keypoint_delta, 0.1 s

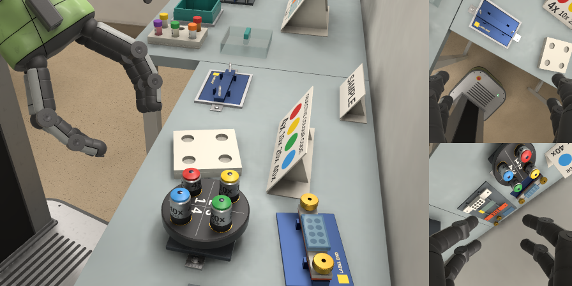R -94 256 381, 58 78 -24, 70 -32 64, 56, tips 19 -36 147, 18 36 147, -18 35 147, -18 -35 147. L -111 259 826, 19 98 -11, 25 -15 -96, 126, tips 18 74 147, 18 -74 147, -18 -74 147, -18 74 147. Camera 481, 1 60 80, 100 -2 0

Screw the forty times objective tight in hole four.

R502501500499501501500501500t500500500i500500500m500500500r500500500 L501500500
